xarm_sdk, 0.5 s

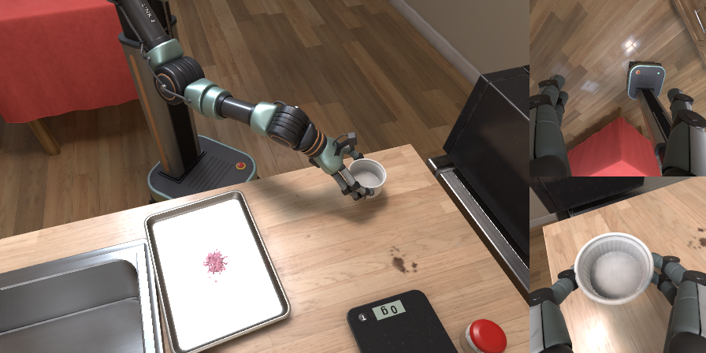R 766 -277 57, 73 29 -62, 37 -93 1, 80, tips 0 -53 146, 12 45 147, -12 44 147. L 412 363 301, 0 0 -100, 0 -100 0, 126, tips 0 75 145, 12 -74 147, -12 -74 147. Camera 836 -880 763, -30 55 -78, 88 48 -1
right.set_servo_cartesian([766.2, -277.3, 56.6, 179.4, -51.8, 22.5])
right.set_gripper_position(541)
right.move_thumb(0.0, -53.0, 145.6)
right.move_index(11.5, 44.9, 146.5)
right.move_middle(-11.5, 43.7, 146.6)
left.set_servo_cartesian([412.1, 362.9, 301.2, 180.0, 0.1, 0.0])
left.set_gripper_position(850)
left.move_thumb(0.0, 75.2, 145.4)
left.move_index(11.5, -74.1, 146.5)
left.move_middle(-11.5, -74.1, 146.5)

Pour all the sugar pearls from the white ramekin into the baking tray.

right.set_servo_cartesian([767.7, -273.7, 33.0, 179.7, -51.9, 20.4])
right.set_gripper_position(440)
right.move_thumb(0.0, -30.4, 144.7)
right.move_index(11.5, 25.6, 144.6)
right.move_middle(-11.5, 25.3, 144.5)
left.set_servo_cartesian([411.1, 361.7, 302.0, 180.0, 0.1, 0.0])
